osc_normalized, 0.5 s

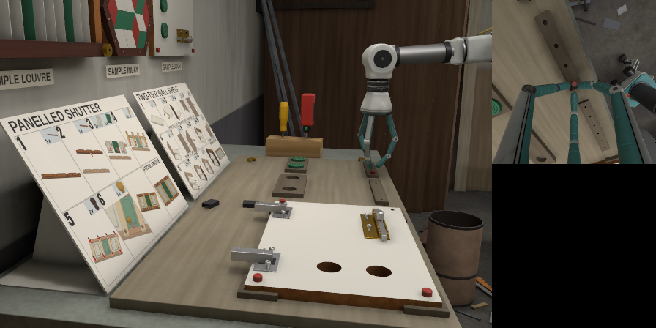R 177 -626 57, -1 0 -100, -16 99 0, 17, tips 0 -15 199, 13 7 199, -12 8 200. Base. Camera 890 503 360, -28 -93 -23, -96 29 1

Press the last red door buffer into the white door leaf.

[-0.014, -0.007, -0.046, 0.000, 0.000, 0.000, 0.79, 0.000, 0.000, 0.000, 0.000, 0.000, 0.000, 0.000, 0.000, 0.000, 0.000, 0.000, 0.000]
